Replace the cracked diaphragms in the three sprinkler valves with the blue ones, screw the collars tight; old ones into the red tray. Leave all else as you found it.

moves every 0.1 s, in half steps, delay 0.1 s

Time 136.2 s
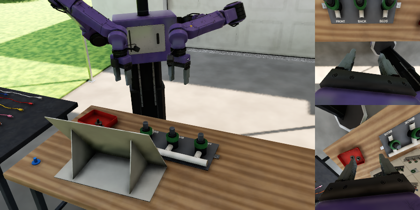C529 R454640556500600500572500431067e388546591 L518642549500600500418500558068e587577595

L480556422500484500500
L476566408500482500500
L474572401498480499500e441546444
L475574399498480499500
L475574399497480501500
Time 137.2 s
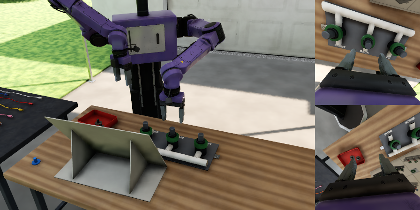C529 R454640556500600500572500431067e388546591 L508670510500600501406500534068e558595574

hold
hold
L500500500500500500500
hold
hold
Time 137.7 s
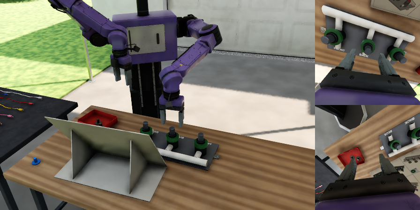C529 R454640556500600500572500431067e388546591 L508671508500600500406500533068e557596574

L499524497500506500500
L497548497500510500500
Re498500499 L499574497500510500500e487548496
L499580497e488552498
L500574500
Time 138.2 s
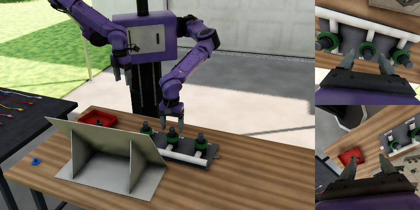C529 R454640556500600500572499431067e388546591 L507682508500600501408500538068e554604573

L500558500
L500532500
L500514500
hold
hold
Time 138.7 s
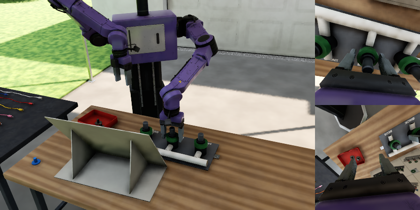C529 R454640556500600500572500431067e388546591 L507690508500600500408500538068e553608573

hold
L500498500500500500475
hold
hold
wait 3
L502498501500472500500
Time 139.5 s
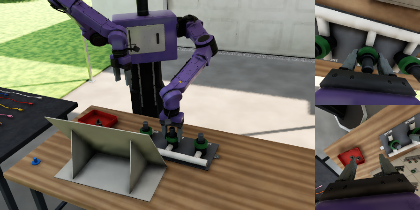C529 R454640556500600500572500431067e388546591 L507690508500600500408500538057e553608573

L502498501500440500500
L502498501500402500500
L500498500500380500500e494486498
L500498500500368500500
L500498500500364500500
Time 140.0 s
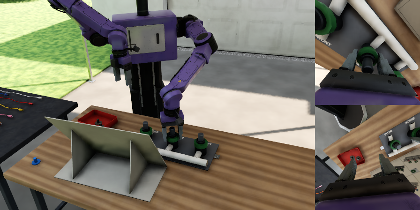C529 R454640556500600500572500431067e388546591 L507690508500600500406500467057e552605573

L500498500500364500500
L500498500500364500500e488478498
L500498500500364500500
L500498500500362500500
L501498498500362500500e484480499
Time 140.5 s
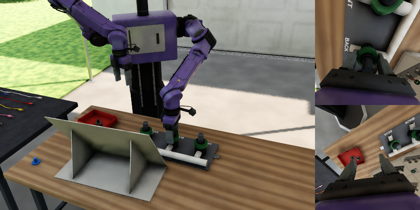C529 R454640556500600500572500431067e388546591 L507690508500600500485500401057e549599572

L501498498500362500500
L499498497500364500500
L499498497500364500500
L499498497500364500500e481484500
L499498497500362500500
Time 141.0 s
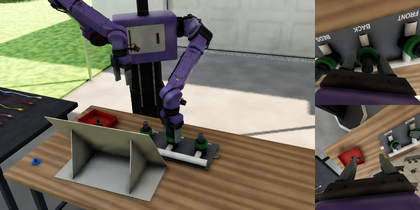C529 R454640556500600500572500431067e388546591 L507690508500600500580500440057e544595572

L499498497500362500500
L501498496499364502500
L501498496499364502500
L501498496499364502500
L501498496499362502500e476486502
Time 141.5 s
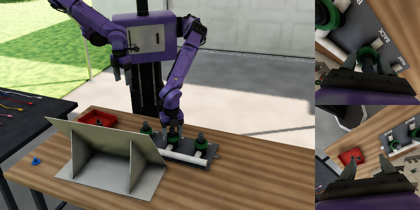C529 R454640556500600500572499431067e388546591 L507689508500600500591500542057e538590572

L501498496500366500500
L501498496500382500500
L501498496498406499500
L501498496498442499500
L503498497498474499510
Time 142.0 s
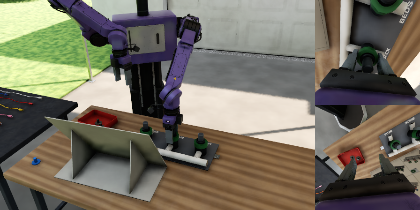C529 R454640556500600500572499431067e388546591 L507689508500600500528500596057e533588573

hold
hold
hold
L499500502500506500500
L497500501500528500500
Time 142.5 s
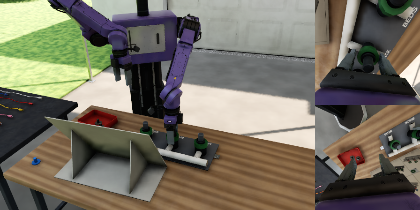C529 R454640556500600500572500431067e388546591 L507689508500600500526500597067e533588573

L500500500500560500500e518508496
L500502500500594500500
L500500500500618500500
L500500500500632500500
L499500502500636500500e531518496
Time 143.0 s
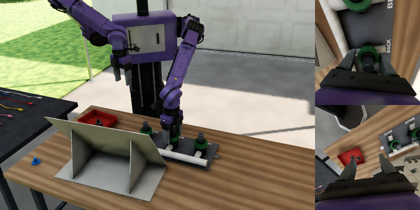C529 R454640556500600500572500431067e388546591 L507689508500600500583500555067e537590573

L500500500500638500500
L502500501500636500500
L502500501500636500500
L500500500500636500500
L500500500500636500500e523522499
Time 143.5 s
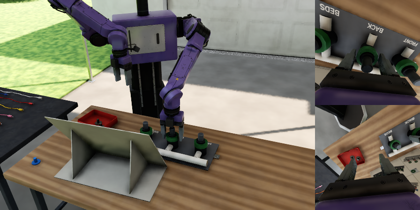C529 R454640556500600500572500431067e388546591 L507689508500600500588500452067e543594572

L500500500500636500500
L500500500500636500500
L500500500498638499500e519520500
L500500500498638499500
L500500500500636500500
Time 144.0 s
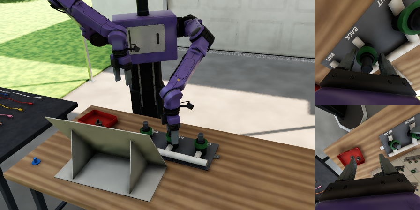C529 R454640556500600500572500431067e388546591 L507689508500600500498500400067e548599572

L500500500500636500500e516524501
L499500502500636500500
L500500500500636500500
L500500500500636500500e511520504
L500500500500638500500
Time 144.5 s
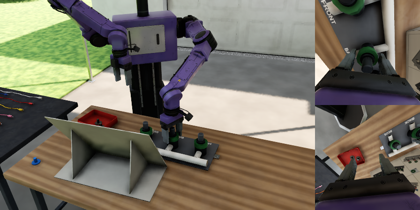C529 R454640556500600500572499431067e388547591 L507689508500600500411500454067e551604573

L500500500500634500500
L500500500498618499500e513520504
L500500500499594502500
L499500502499558502500
L500500500500526500475
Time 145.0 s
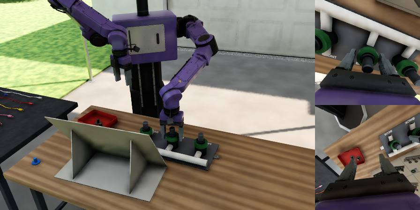C529 R454640556500600500572500431067e388546591 L507689508500600500407500536067e553608573

L500500500
hold
hold
L501500498500494500500
L501500498500470500500
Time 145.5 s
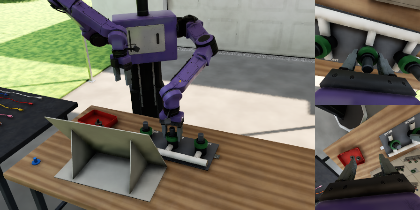C529 R454640556500600500572499431067e388546591 L507689508500600500408500538057e553608573

L501500498500440500500
L501500498500404500500
L501500498500380500500e492482497
L501500498500366500500
L501500498500364500500
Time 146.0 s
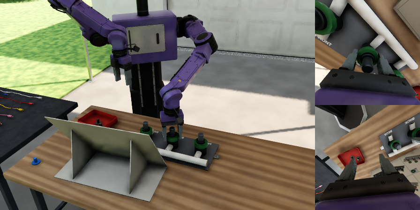C529 R454640556500600500572499431067e388546591 L507689508500600500405500467057e552604573

L501500498500362500500e490480499
L501500498500362500500
L501500498500362500500
L501500498500362500500e484482497
L501500498500362500500
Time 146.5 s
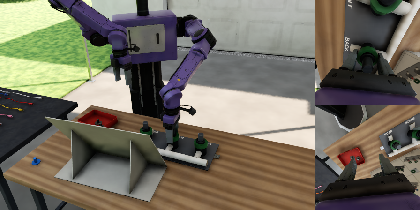C529 R454640556500600500572500431067e388546591 L507689508500600500484500401057e549599572

L501500498500360500500
L501500498500362500500
L501500498500362500500e479480499
L501500498500362500500
L501500498500362500500
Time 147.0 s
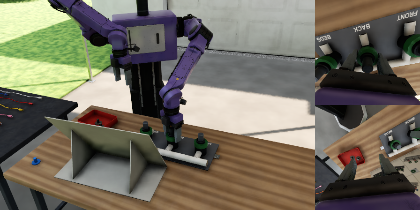C529 R454640556500600500572500431067e388546591 L507689508500600500580500440057e545595572

L501500498500362500500
L501500498500362500500e480486502
L501500496500362500500
L501500496500362500500
L501500496500362500500
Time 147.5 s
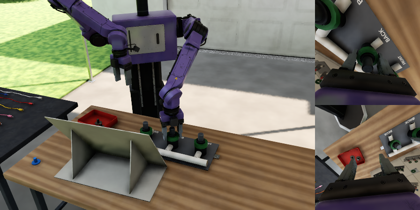C529 R454640556500600500572499431067e388546591 L507689508500600500591500542057e539591572

L501500496500366500500
L501500496498382499500
L501500496498404499500
L501500496498440499500
hold
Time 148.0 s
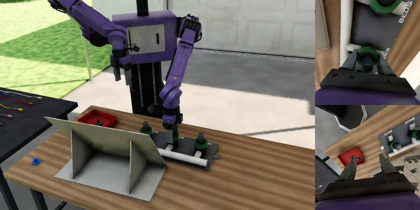C529 R454640556500600500572499431067e388546591 L507689508500600500529500596057e533588573

hold
hold
L501500496498500499510
hold
L501500498
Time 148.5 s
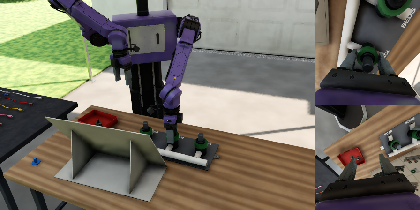C529 R454640556500600500572500431067e388546591 L507689508500600500525500597067e533588573

L500500500500500500500
L499500502500504500500
L499500502500530500500
L500500500500560500500e520506498
L500500500500594500500
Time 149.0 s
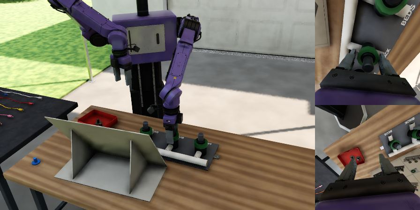C529 R454640556500600500572499431067e388546591 L507689508500600500541500591067e534588573

L502500501500618500500
L502500501500632500500
L500500500500636500500e530516498
L500500500500636500500
L500500500500636500500
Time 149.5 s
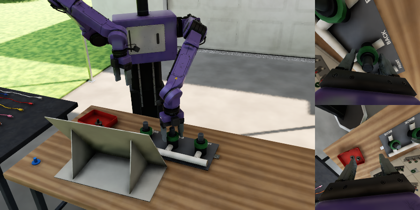C529 R454640556500600500572499431067e388546591 L507689508500600500599500515067e540591572

L500500500500636500500e527524496
L500500500500638500500
L500500500500638500500
L502500501500636500500
L499500502500636500500
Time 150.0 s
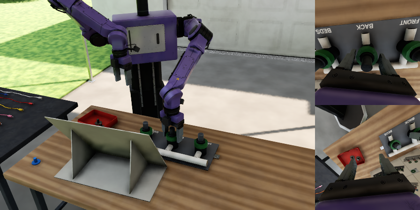C529 R454640556500600500572500431067e388546591 L507689508500600500559500419067e546596572

L500500500498636499500e523522501
L500500500498636499500
L500500500500636500500
L500500500500636500500
Re500500500 L500500500500638500500e514524503
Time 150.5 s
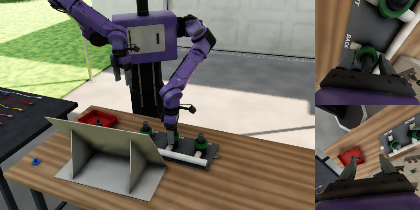C529 R454640556500600500572500431067e388546591 L507689508500600500457500410067e550601572

L500500500500638500500
L500500500500636500500
L500500500500636500500e511524504
L500500500498632499500
L500502500500618500500
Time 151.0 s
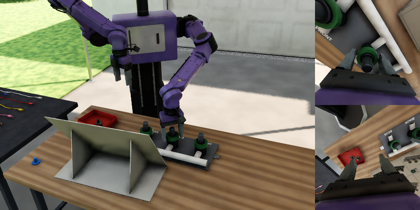C529 R454640556500600500572500431067e388546591 L507689508500600500400500495067e552606573

L500500500500594500500
L500500500500558500500
L499500502499526502475
L499500502
L500500500500500500500
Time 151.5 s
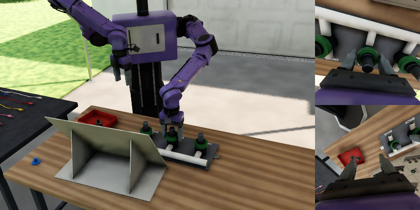C529 R454640556500600500572500431067e388546591 L507689508500600500408500539056e553607573

hold
L502500501500494500500
L502500501500470500500
L502500501500440500500e502496501
L502498501500406500500
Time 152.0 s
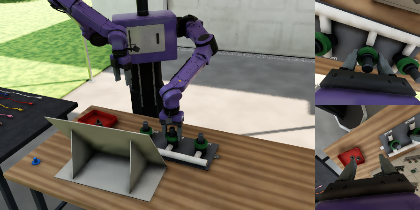C529 R454640556500600500572500431067e388546591 L507689508500600500403500523056e553606573

L502498501500382500500
L500498500500368500500
L500498500500364500500e489480496
L500498500500362500500
L500498500500362500500
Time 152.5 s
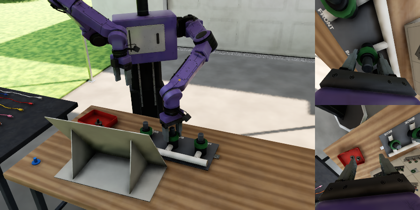C529 R454640556500600500572500431067e388546591 L507689508500600500428500430056e551602573

L500498500500364500500e486478497
L500498500500364500500
L500498500500364500500
L499498497500362500500e482482498
L499498497500362500500
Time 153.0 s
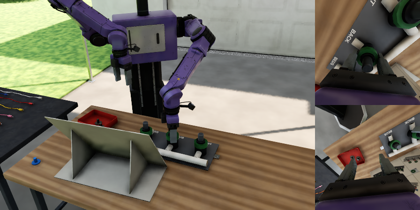C529 R454640556500600500572500431067e388546591 L507688508500600500528500404056e547597572

L499498497500362500500
L499498497500364500500
L499498497500364500500e481484500
L499498496500364500500
L501498496500362500500
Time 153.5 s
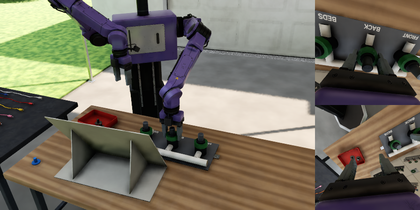C529 R454640556500600500572500431067e388546591 L507688508500600500598500479056e543593572

L501498496500364500500
L501498496500364500500
L501498496500364500500
L501498496500366500500e476488502
L501498496500382500500
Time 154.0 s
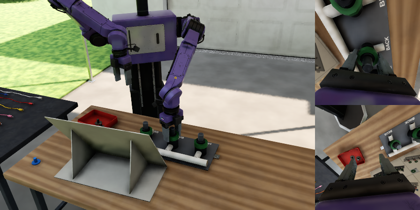C529 R454640556500600500572499431067e388546591 L507688508500600500565500576056e536589573

L501498496498404499500
L503498497498442499500
hold
L503498497500494500500
hold
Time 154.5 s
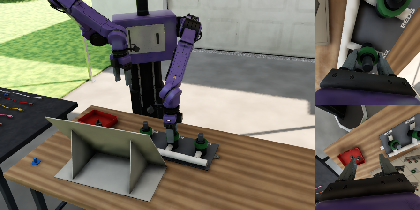C529 R454640556500600500572500431067e388546591 L507688508500600500525500597056e534587573

hold
L500500500500500500500
hold
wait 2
L502500501500500500511
hold
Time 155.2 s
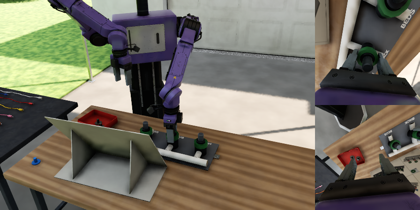C529 R454640556500600500572500431067e388546591 L507688508500600500525500597067e534588573

hold
L500500500
L500500500500504500500
L500500500500526500500
L501500498498554499500
L501500498498588499500
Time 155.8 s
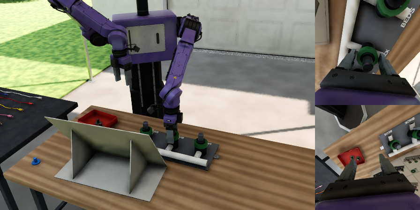C529 R454640556500600500572500431067e388546591 L507688508500600500533500594067e534588573

L501500498500614500500
L502500501500630500500
L502498501500636500500e535518495
L500500500500636500500
L500500500500636500500
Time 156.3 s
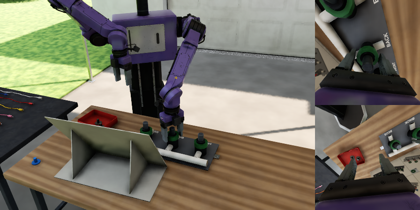C529 R454640556500600500572500431067e388546591 L507688508500600500596500530067e541591572

L500500500500636500500
L500500500500638500500
L500500500500638500500e523522499
L500500500500636500500
L500498500500636500500
